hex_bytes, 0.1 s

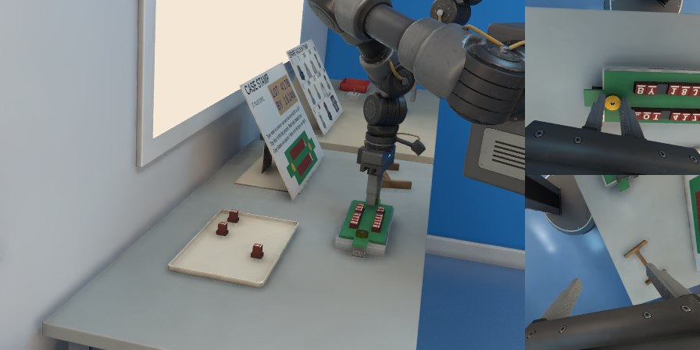R 446 309 1620, 0 100 0, -90 0 43, 104. L 291 514 1459, 0 100 0, -44 0 -90, 24. Camera 561, 2 31 95, 100 -7 0

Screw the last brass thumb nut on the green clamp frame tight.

8008008008008008000D08038038008027FD977D29
